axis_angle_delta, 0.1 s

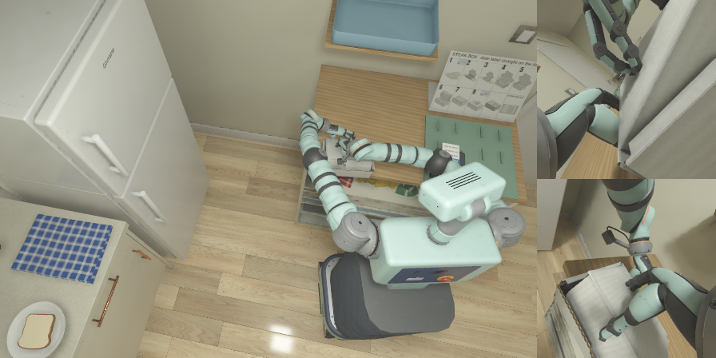R 468 183 986, -2 1 -100, 98 21 -1, 79, tips 14 -7 104, 17 84 106, 2 84 105. L 571 151 923, -7 -42 -90, 14 89 -43, 80, tips 13 7 104, 18 -85 105, 3 -86 105. Base. Camera -258 495 2250, 44 0 -90, -3 -100 -1

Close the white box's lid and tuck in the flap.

right position: -0.2 0.0 -0.5; rotation: 0.07 1.00 0.07 7.6; gripper: 6.7; thumb: -0.1 0.7 0.2; index: 0.1 -0.3 0.1; middle: 0.1 -0.4 0.0
left position: 0.1 0.0 -0.1; thumb: 0.0 -0.1 0.0; index: 0.0 0.0 0.0; middle: 0.0 0.0 0.0
base: 0.0 0.0 0.0
